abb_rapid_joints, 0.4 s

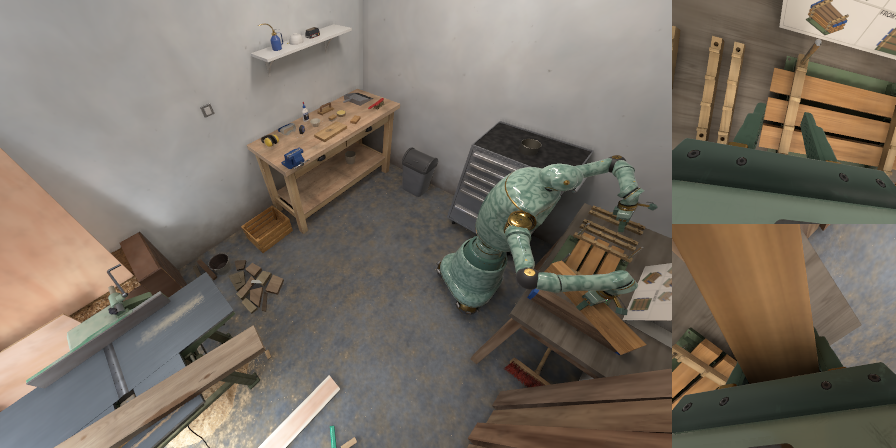R joints 107 65 -78 101 145 -134 -65, 488 -372 1017, 0 0 -100, -48 -88 0, 55. L joints 120 55 -91 128 119 -106 -74, 476 214 1029, 39 0 -92, -1 -100 0, 46. Torso joints 247. Base. Camera 156 -1453 2236, -51 41 -75, 69 72 -8
T_ROB_R: MoveAbsJ [106.9,65.3,-78.2,101.1,145.1,-134.1,-64.6], vmax, fine, tool0;
T_ROB_R: g_MoveTo 54.9;
T_ROB_L: MoveAbsJ [120.3,55.4,-91.0,127.8,119.0,-106.1,-74.4], vmax, fine, tool0;
T_ROB_L: g_MoveTo 45.9;
Set_torso [247.4];
Set_base [0.0,0.0,0.0];

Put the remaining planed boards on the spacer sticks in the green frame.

T_ROB_R: MoveAbsJ [115.8,58.5,-85.6,111.7,149.0,-128.3,-34.6], vmax, fine, tool0;
T_ROB_R: g_MoveTo 44.6;
T_ROB_L: MoveAbsJ [113.8,71.8,-89.2,127.5,113.4,-101.8,-92.9], vmax, fine, tool0;
Set_base [-0.2,0.0,0.0];
